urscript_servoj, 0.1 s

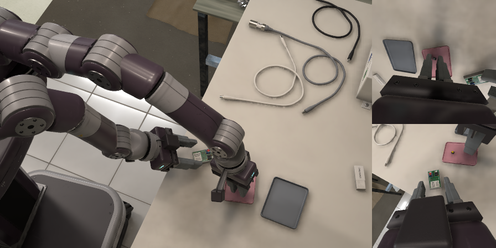R joints -38 41 34 85 18 -30 -8, 520 131 35, 68 34 -65, 45 -89 0, 50. L joints -11 79 -18 63 2 45 82, 653 71 37, 20 -6 -98, -93 29 -21, 15. Torso joints 714. Camera 686 -344 1123, -17 45 -88, 96 27 -5
servoj([-0.6689, 0.7161, 0.5946, 1.4853, 0.3061, -0.5308, -0.1335]) # right
rq_move(119) # right
servoj([-0.1903, 1.3744, -0.3182, 1.0945, 0.0301, 0.7816, 1.4384]) # left
rq_move(214) # left
set_torso([0.714])

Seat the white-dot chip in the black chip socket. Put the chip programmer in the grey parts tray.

servoj([-0.6653, 0.7439, 0.5943, 1.4616, 0.2978, -0.5355, -0.1279]) # right
servoj([-0.1924, 1.4311, -0.3212, 0.9985, 0.0216, 0.8587, 1.4597]) # left
